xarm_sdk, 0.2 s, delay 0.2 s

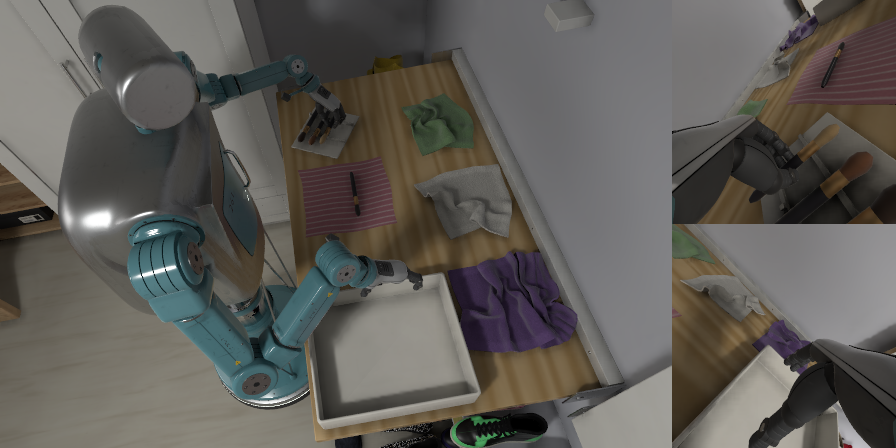R 420 -209 952, 0 0 -100, 100 0 0, 96, tips 15 -12 123, 21 106 124, 4 106 125. L 392 469 827, 0 0 -100, -83 55 0, 10, tips 15 -35 124, 21 -60 125, 4 -60 125. Base. Camera 318 -638 1915, 1 55 -84, 98 -18 -11
right.set_servo_cartesian([419.8, -209.5, 952.1, -179.8, 0.0, 90.0])
right.set_gripper_position(850)
right.move_thumb(15.1, -12.1, 123.1)
right.move_index(21.2, 105.7, 124.2)
right.move_middle(4.0, 106.4, 125.3)
left.set_servo_cartesian([391.9, 468.7, 827.4, 179.9, 0.1, -123.5])
left.set_gripper_position(91)
left.move_thumb(15.1, -34.6, 124.0)
left.move_index(21.3, -59.6, 125.2)
left.move_middle(4.2, -60.1, 124.8)
base.move(0.0, 0.0, 0.0)

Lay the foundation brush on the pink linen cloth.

right.move_thumb(15.0, -12.0, 123.1)
right.move_index(21.2, 105.6, 124.3)
right.move_middle(4.0, 106.3, 125.3)
left.set_servo_cartesian([390.2, 437.4, 841.6, 179.9, 0.1, -120.2])
left.set_gripper_position(0)
left.move_thumb(15.1, -41.5, 122.0)
left.move_index(20.7, -55.8, 123.2)
left.move_middle(4.4, -56.5, 123.3)
